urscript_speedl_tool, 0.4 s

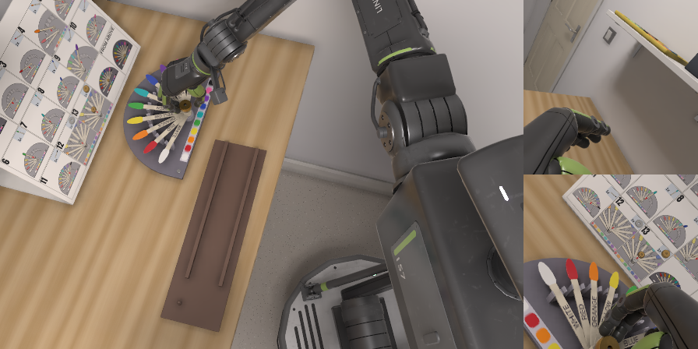R -177 974 556, 1 100 0, -100 1 -7, 30, tips 11 23 124, 24 67 124, 6 69 125, -10 41 59, -21 40 53. L -167 623 -102, -80 35 48, 51 -3 86, 96, tips 15 12 123, 21 -106 124, 4 -106 125, -13 -107 122, -28 -104 102. Base. Camera 1035, -1 93 37, 100 1 0

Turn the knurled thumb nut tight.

speedl(in_tool([-0.002, -0.001, -0.001, 0.01, 0.00, -0.47]), a=5) # right
rq_move(175) # right
set_thumb([0.006, 0.002, 0.000]) # right
set_index([0.000, 0.005, 0.003]) # right
set_middle([0.000, 0.000, 0.000]) # right
set_ring([0.000, -0.002, 0.007]) # right
set_little([0.000, -0.001, 0.010]) # right
speedl(in_tool([0.000, 0.000, 0.000, 0.00, 0.00, 0.00]), a=5) # left
rq_move(0) # left
set_thumb([0.000, 0.000, 0.000]) # left
set_index([0.000, 0.000, 0.000]) # left
set_middle([0.000, 0.000, 0.000]) # left
set_ring([0.000, 0.000, 0.000]) # left
set_little([0.000, 0.000, 0.000]) # left
set_base([0.000, 0.000, 0.000])
